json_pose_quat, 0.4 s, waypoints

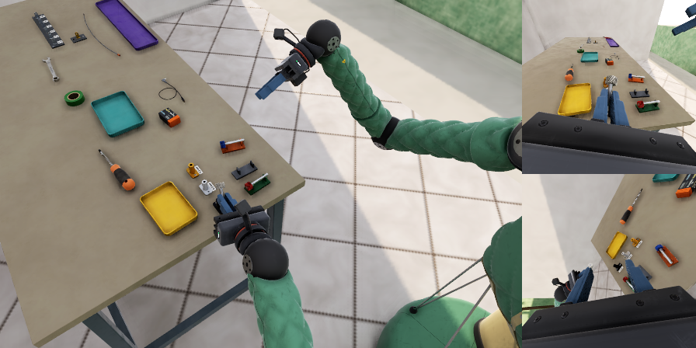R 692 -476 1035, 76 48 -44, 11 -77 -63, 58. L 789 -220 936, 42 -88 -24, -90 -38 -21, 7. Camera 719 282 1646, -2 -63 -78, -100 3 0
{"right": {"position": [0.692, -0.476, 1.035], "rotation": [0.328, -0.845, 0.095, -0.413], "gripper": 0.058}, "left": {"position": [0.789, -0.220, 0.936], "rotation": [0.271, 0.617, -0.487, 0.556], "gripper": 0.007}}

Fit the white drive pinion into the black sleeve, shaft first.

{"right": {"position": [0.762, -0.411, 1.028], "rotation": [0.409, -0.835, 0.125, -0.345], "gripper": 0.055}, "left": {"position": [0.817, -0.300, 0.965], "rotation": [0.283, 0.581, -0.504, 0.573], "gripper": 0.000}}
